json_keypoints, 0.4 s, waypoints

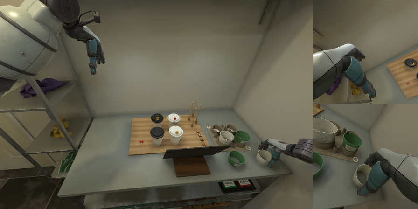R 483 -728 53, -1 -1 -100, 91 -42 0, 94, tips 21 0 153, 34 115 155, 9 115 154. L 743 196 561, 0 0 -100, -100 0 0, 119, tips 22 14 152, 30 -130 154, 6 -130 154. Base. Camera 135 -10 750, 81 -10 -58, -12 -99 0
{"right": {"points": [484.2, -727.6, 173.1, 431.4, -704.5, 53.3, 535.4, -752.0, 52.9], "thumb": [21.1, 0.1, 153.5], "index": [34.1, 115.0, 154.8], "middle": [8.6, 114.8, 154.2]}, "left": {"points": [743.7, 195.5, 680.6, 674.0, 196.0, 560.7, 813.0, 196.0, 560.5], "thumb": [21.5, 13.6, 151.9], "index": [29.9, -129.6, 153.6], "middle": [5.8, -130.1, 154.5]}, "base": [0.0, 0.0, 0.000]}

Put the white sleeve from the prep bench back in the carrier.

{"right": {"points": [483.0, -727.7, 166.2, 438.2, -708.2, 46.1, 527.7, -748.5, 46.3], "thumb": [21.2, 9.2, 153.5], "index": [34.1, 107.4, 154.8], "middle": [8.6, 106.6, 154.2]}, "left": {"points": [743.0, 195.6, 681.3, 673.4, 196.1, 561.4, 812.4, 196.0, 561.2]}, "base": [0.1, -0.1, 0.000]}
